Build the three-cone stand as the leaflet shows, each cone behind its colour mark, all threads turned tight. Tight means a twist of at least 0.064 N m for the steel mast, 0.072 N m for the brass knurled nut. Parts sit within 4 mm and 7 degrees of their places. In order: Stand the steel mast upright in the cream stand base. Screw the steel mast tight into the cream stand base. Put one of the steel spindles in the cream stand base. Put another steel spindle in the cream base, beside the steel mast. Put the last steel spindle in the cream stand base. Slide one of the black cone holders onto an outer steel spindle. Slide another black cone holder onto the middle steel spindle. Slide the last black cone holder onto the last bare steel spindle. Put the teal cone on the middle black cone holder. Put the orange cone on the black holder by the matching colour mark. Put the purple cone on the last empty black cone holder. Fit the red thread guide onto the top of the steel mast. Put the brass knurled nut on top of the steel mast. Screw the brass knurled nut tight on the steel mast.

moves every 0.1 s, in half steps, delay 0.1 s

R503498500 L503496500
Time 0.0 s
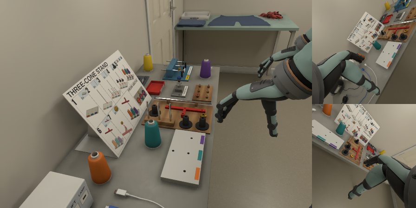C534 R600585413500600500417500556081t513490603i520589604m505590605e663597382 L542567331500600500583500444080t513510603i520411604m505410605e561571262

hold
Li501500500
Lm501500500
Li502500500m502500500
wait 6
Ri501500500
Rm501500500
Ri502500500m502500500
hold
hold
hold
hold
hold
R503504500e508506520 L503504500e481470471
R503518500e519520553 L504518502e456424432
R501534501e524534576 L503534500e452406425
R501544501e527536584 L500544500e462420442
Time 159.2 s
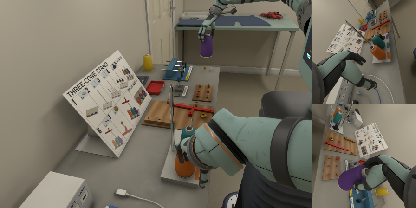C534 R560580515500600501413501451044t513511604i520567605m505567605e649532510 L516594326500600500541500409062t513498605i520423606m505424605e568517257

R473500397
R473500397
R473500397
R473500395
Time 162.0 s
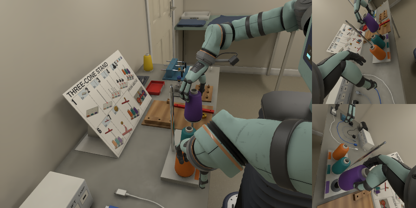C534 R527592399500600500413500451044t513511604i520567605m505567605e573563479 L516594326500600500541500409062t513498605i520423606m505424605e568517257

hold
hold
hold
R503522503
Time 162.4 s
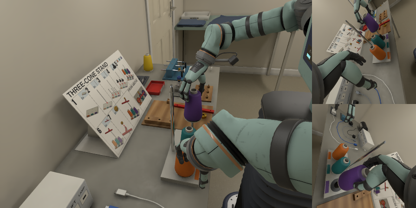C534 R527592399500600500413500451044t513511604i520567605m505567605e573563479 L516594326500600500541500409062t513498605i520423606m505424605e568517257

R503546503
R503560503
R501566502501502502500
R502568501
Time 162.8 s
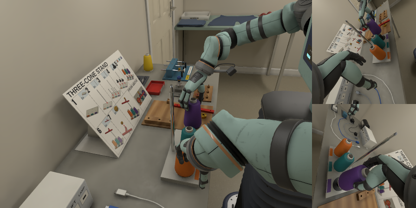C534 R527603400500600500413500451044t513511604i520567605m505567605e576569479 L516594326500600500541500409062t513498605i520423606m505424605e568517257

R502562501
R504548501
R502530501t502514498i498492499m500493498
R502512501
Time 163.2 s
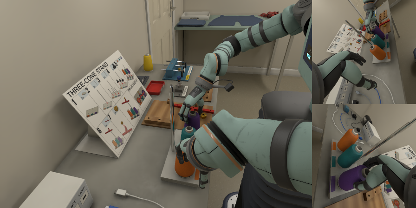C534 R527615400500600501412500452044t513511604i520567605m505567605e580578477 L516594326500600500541500409062t513498605i520423606m505424605e568517257

hold
hold
R502498501t500507500i500496500m500497500
Rt499500500i501500500m500500501
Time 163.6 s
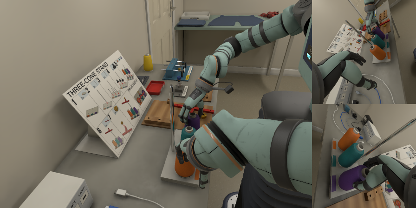C534 R527617400499600501412500452044t514510604i519567605m505566605e581579477 L516594326500600500541500409062t513498605i520423606m505424605e568517257

Rt500499500i500501500m500501500
Rt500499500i500502500m500502500
Rt500498500i499502500m500502499
Rt500498500i500503500m500503500
Rt499493500i500507500m500508500
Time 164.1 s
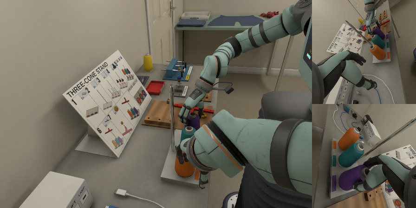C534 R527617400499600501412500452049t514508605i519570605m505569605e581579477 L516594326500600500541500409062t513498605i520423606m505424605e568517257

R502496501t499494500
Rt499496500
hold
R502484501
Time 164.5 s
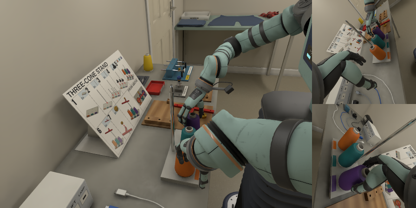C534 R527617400499600501412500452061t513502605i519576605m505576605e581579477 L516594326500600500541500409062t513498605i520423606m505424605e568517257

R502462501
R502454501500494500500
R501464504500482500500
R502476508500472500500
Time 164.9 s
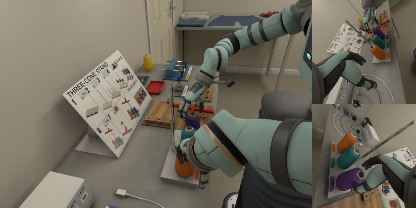C534 R527610400499600501414500449062t513502605i519576605m505576605e579575478 L516594326500600500541500409062t513498605i520423606m505424605e568517257

R503480511500468500500
R503480516500464500500
R502482520500462500500
R503482524499464498500
